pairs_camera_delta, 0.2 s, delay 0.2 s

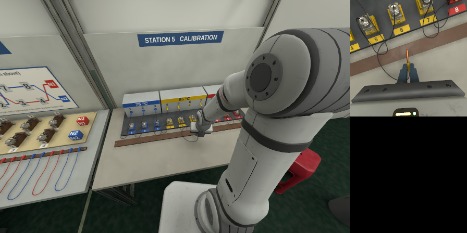R 139 108 712, 1 47 88, 100 5 -4, 6. Base. Head 5 46. Camera 637, 0 -69 -72

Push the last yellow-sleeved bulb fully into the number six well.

position x=-5 y=-73 z=+9 rotation rx=-4.3 ry=-3.4 rz=-4.6 grip=-6 | base forward=+0 left=+0 turn_left=+0.0
